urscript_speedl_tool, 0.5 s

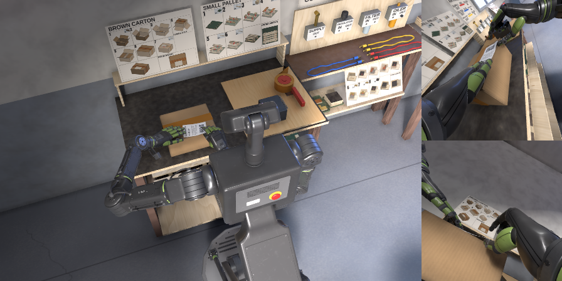R -107 1350 1165, -53 26 81, -14 -97 22, 11, tips 16 28 125, 15 64 125, 6 44 75, -10 40 66, -21 39 59. L -274 1413 1126, 18 96 21, -68 27 -68, 29, tips 56 -104 74, 27 -143 97, 4 -153 102, -18 -145 98, -40 -124 85. Base. Camera 1481, -4 77 63, 100 6 0

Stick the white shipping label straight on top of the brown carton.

speedl(in_tool([0.000, 0.016, 0.005, 0.00, 0.00, 0.00]), a=5) # right
rq_move(232) # right
set_thumb([0.000, 0.002, -0.001]) # right
set_index([0.000, 0.000, 0.000]) # right
set_middle([0.000, 0.000, 0.000]) # right
set_ring([0.000, 0.000, 0.000]) # right
set_little([0.000, 0.000, 0.000]) # right
speedl(in_tool([0.000, 0.000, 0.000, 0.00, 0.00, 0.00]), a=5) # left
rq_move(218) # left
set_thumb([0.000, 0.000, 0.000]) # left
set_index([0.000, 0.000, 0.000]) # left
set_middle([0.002, -0.002, -0.002]) # left
set_ring([0.000, 0.000, 0.000]) # left
set_little([0.000, 0.000, 0.000]) # left
set_base([0.000, 0.000, 0.000])
